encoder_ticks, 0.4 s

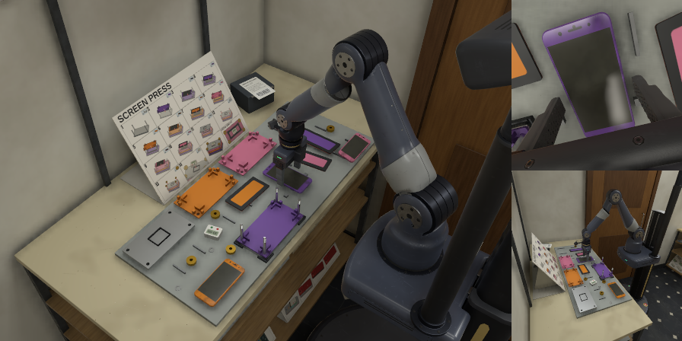R joints 12 46 94 0 40 -12, 485 -90 43, 0 0 -100, 0 -100 0, 81. Torso joints 556. Base. Camera -94 852 1153, 42 -57 -71, -80 -60 -1
2184,2575,3116,2049,2504,1913,81,556,0,0,2048

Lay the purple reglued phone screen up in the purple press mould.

2184,2591,3117,2049,2486,1913,81,556,0,0,2048
